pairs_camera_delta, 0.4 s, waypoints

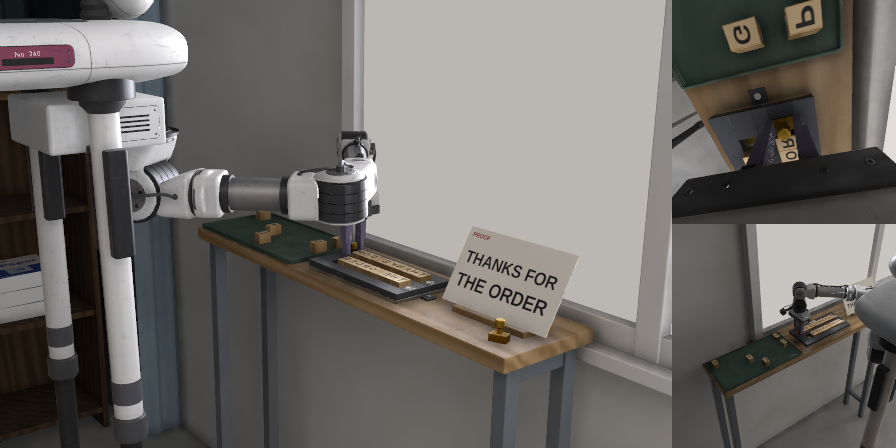R 37 52 1905, 0 97 25, 80 -15 59, 25. Base. Camera 564, 0 -97 -25

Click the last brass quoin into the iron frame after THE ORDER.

position x=+0 y=-9 z=-3 grip=+2 | base forward=+0 left=+0 turn_left=+0.0
